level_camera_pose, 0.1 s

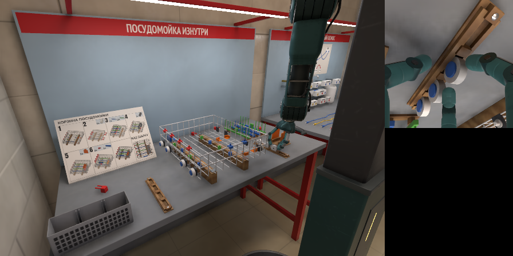R 460 468 956, -37 93 -6, -78 -35 -52, 47, tips 0 -32 152, 27 16 152, -27 16 153. Base. Camera 505, -1 34 94, 100 4 0
R615617489463593494422465448047t500500500i500500500m500500500 B500500500

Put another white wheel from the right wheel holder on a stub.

R615619489463593494422466448034t500509500i494497500m504497500
